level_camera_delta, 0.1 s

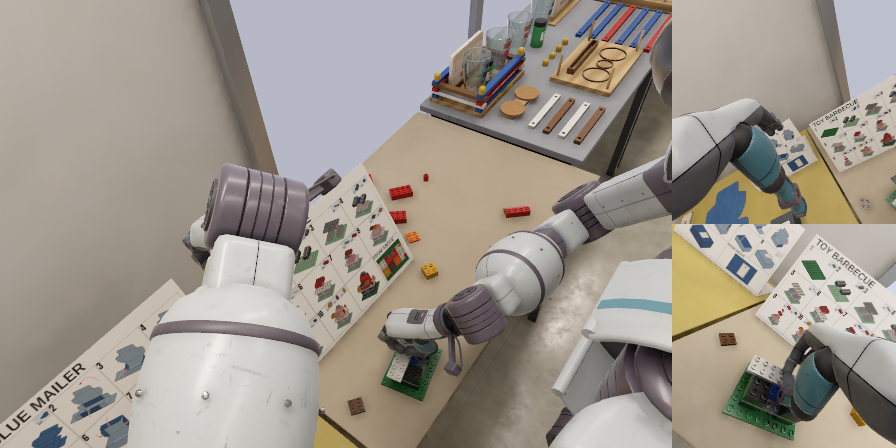R 27 997 516, -7 100 3, -86 -7 50, 0, tips 24 49 128, 28 66 130, 9 56 79. L -192 547 407, -1 100 0, 77 0 -64, 119, tips 22 14 152, 30 -130 154, 6 -130 154. Base. Camera 1052, -9 74 67, 99 12 0

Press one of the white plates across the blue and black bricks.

R500508502501500499501t502505501i500496501m500499501 L498500501 B500500500
